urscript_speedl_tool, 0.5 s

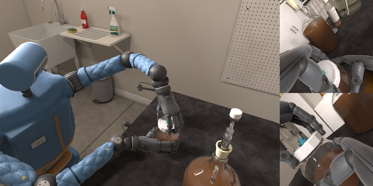R 105 646 591, 71 17 69, 70 0 -72, 96, tips 17 -5 123, 30 116 116, 6 114 121, -19 115 116. L 100 569 580, 0 100 0, -45 0 89, 76, tips 19 1 124, 27 -88 126, 6 -95 124, -17 -92 121. Camera 722, -1 57 82, 100 2 0

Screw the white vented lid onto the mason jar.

speedl(in_tool([0.000, 0.000, 0.000, 0.00, 0.00, 0.00]), a=5) # right
rq_move(21) # right
set_thumb([0.000, 0.000, 0.000]) # right
set_index([0.002, 0.000, 0.000]) # right
set_middle([0.000, 0.000, 0.000]) # right
set_ring([0.000, 0.000, 0.000]) # right
speedl(in_tool([0.000, 0.000, 0.000, 0.00, 0.00, 0.00]), a=5) # left
rq_move(92) # left
set_thumb([-0.003, 0.001, 0.000]) # left
set_index([0.002, -0.003, 0.000]) # left
set_middle([0.000, 0.000, 0.000]) # left
set_ring([0.000, 0.000, 0.000]) # left
